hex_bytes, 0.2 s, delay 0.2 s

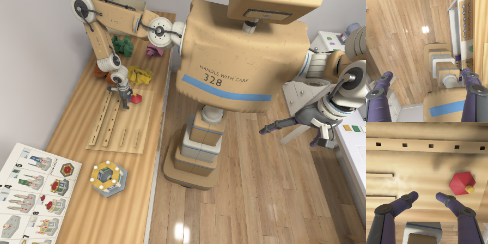R -245 855 599, -1 100 1, 7 -1 100, 32, tips 0 -24 146, 0 24 147. L 349 439 216, 0 100 0, -97 0 23, 126, tips 0 75 146, 0 -74 147. Base. Camera 972, 7 86 50, 100 -8 0

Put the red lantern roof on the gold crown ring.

7E59E285A800800800BEE800800800800800800800800800800800800000800800800800800800800800800
